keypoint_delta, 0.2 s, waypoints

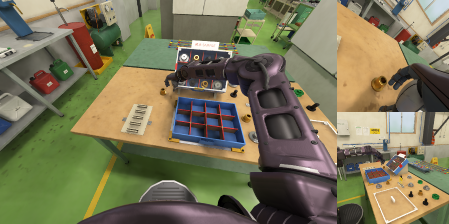R 15 437 528, -3 99 11, -66 -10 75, 40, tips 13 13 105, 20 66 105, 5 66 106, -8 34 55, -18 33 50. Base. Head 0 52. Camera 530, 0 79 62, 100 0 0

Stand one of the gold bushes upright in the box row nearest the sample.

R464507530494499500514499505t500500500i500500500m500500500r500500500l500500500 B500500500 E500499
